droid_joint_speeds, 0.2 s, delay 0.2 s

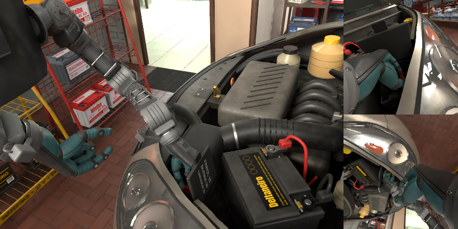R joints 78 62 -75 121 -77 55 -13, 491 -75 1019, 33 93 -16, -15 -12 -98, 17, tips 15 25 124, 16 69 125, 7 43 74, -10 40 66. L joints 20 25 -37 101 17 -57 45, 572 87 742, 9 -30 -95, -99 3 -11, 11, tips 16 -32 123, 15 -70 125, 6 -45 63, -10 -43 56. Torso joints 269. Camera 830 -363 1367, -43 69 -58, 88 46 -10

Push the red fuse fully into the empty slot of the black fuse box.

[0.00, 0.00, 0.00, -0.01, 0.00, 0.00, -0.01, 0.83, 0.000, 0.000, 0.000, 0.000, 0.000, 0.000, 0.000, 0.000, 0.000, 0.000, 0.000, 0.000, 0.03, -0.02, 0.00, -0.02, 0.00, -0.02, -0.01, 0.85, -0.001, 0.033, 0.006, -0.003, -0.042, 0.005, 0.000, 0.000, 0.000, 0.000, 0.000, 0.000, 0.001]
